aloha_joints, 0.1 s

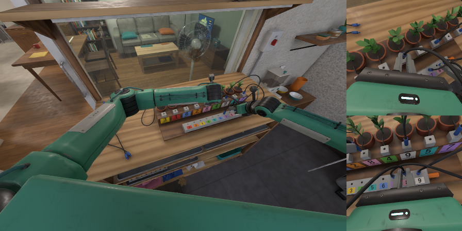R joints 68 63 -81 106 57 -40 29, 672 -299 92, 64 30 -70, 42 -91 -1, 11. L joints 76 2 -85 82 33 -78 74, 693 -142 132, 68 -12 -72, -16 -99 0, 11. Torso joints 691. Base. Head 6 49. Camera 133 6 599, 65 8 -76, 11 -99 0
[1.320, 0.034, -1.481, 1.436, 0.579, -1.359, 1.286, 0.10, 1.180, 1.100, -1.421, 1.855, 0.990, -0.694, 0.509, 0.10, 0.691, 0.000, 0.000, 0.000, 0.113, 0.854]

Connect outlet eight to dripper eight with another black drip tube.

[1.305, 0.031, -1.488, 1.427, 0.564, -1.347, 1.291, 0.00, 1.160, 1.095, -1.423, 1.845, 0.969, -0.676, 0.517, 0.00, 0.691, 0.000, 0.000, 0.000, 0.115, 0.853]
